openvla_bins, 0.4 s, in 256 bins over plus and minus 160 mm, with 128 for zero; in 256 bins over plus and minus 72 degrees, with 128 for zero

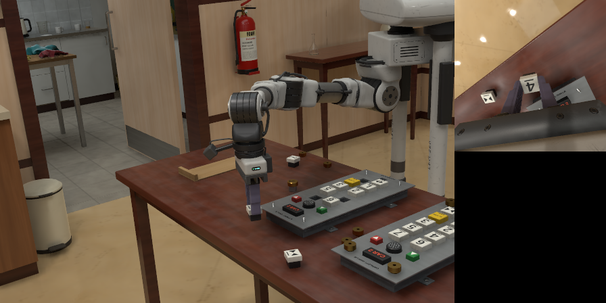R 58 120 1241, 9 95 31, -19 -29 94, 29. Base. Camera 585, -8 -95 -30

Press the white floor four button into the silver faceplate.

171 114 149 134 192 149 53 128 128 128
